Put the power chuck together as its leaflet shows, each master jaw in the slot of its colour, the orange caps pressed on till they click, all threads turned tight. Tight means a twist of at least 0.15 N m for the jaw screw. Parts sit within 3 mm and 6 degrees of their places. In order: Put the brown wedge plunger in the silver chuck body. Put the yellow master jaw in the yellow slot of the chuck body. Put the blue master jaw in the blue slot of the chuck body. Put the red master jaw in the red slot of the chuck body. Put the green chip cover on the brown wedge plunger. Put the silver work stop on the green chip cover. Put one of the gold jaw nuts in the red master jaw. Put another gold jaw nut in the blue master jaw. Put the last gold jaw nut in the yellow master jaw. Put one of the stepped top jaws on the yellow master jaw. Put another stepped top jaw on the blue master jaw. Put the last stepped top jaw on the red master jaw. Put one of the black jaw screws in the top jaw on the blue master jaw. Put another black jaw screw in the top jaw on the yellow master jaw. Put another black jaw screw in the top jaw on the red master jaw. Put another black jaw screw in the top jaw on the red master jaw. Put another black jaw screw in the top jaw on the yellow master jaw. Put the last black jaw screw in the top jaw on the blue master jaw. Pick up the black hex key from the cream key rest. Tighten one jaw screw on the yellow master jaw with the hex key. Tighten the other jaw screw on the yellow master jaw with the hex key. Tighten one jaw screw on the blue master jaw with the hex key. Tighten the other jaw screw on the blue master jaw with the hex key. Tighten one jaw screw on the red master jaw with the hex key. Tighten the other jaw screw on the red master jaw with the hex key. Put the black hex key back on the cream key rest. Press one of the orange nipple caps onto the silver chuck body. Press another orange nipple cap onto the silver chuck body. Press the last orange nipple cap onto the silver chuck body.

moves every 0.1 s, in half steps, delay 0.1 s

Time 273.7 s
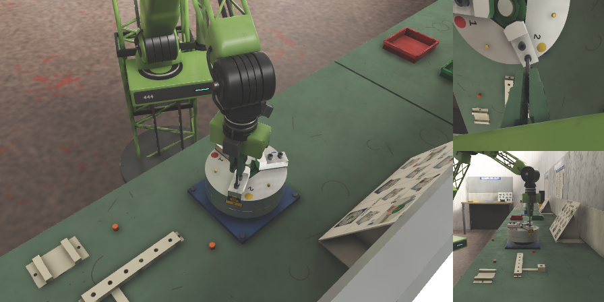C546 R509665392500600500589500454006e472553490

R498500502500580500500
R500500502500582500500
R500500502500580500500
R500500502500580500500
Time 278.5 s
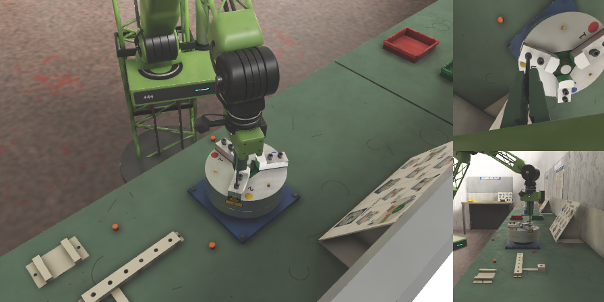C546 R510663393500600500462500593006e472552491

R498498502500420500500
R498498502500418500500
R498500502500418500500
R498500502500418500500
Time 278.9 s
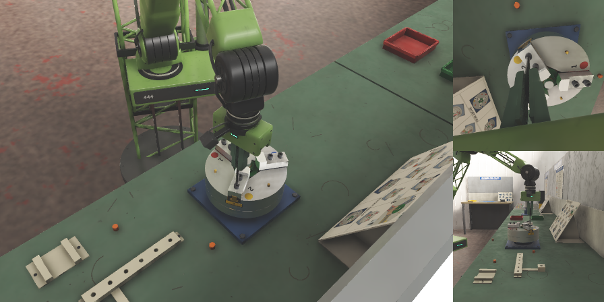C546 R509663394500600500416500555006e472552492

R498500502500418500500
R498500502500420500500
R498500500500420500500
R498500500500418500500
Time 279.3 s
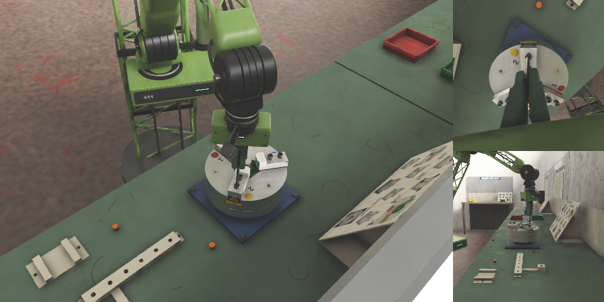C546 R509663394500600500400500498006e471551492

R498500500500418500500
R498500500500418500500
R498500500500420502500
R498500500500420502500
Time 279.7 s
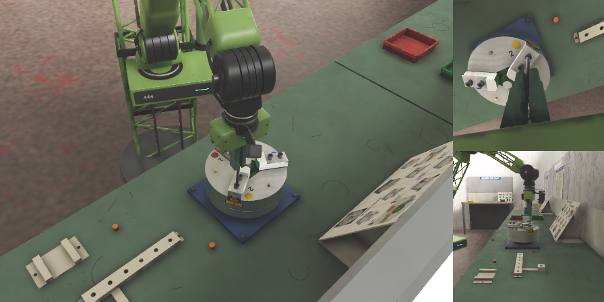C546 R509663394500600500420500441006e471551492

R498500498500418500500
R498500498500418500500
R498500498500418500500
R500498498500418500500
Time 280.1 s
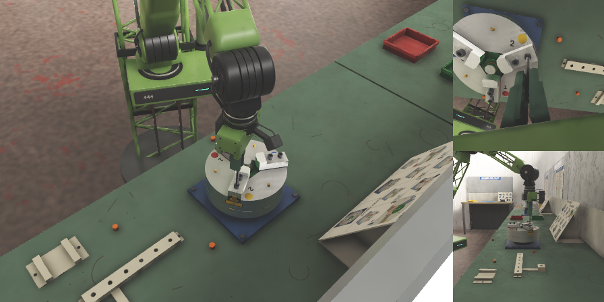C546 R508663393500600500468500405006e471552492

R498500498500420500500
R500500498500420500500
R500500498500418500500
R502500498500418500500
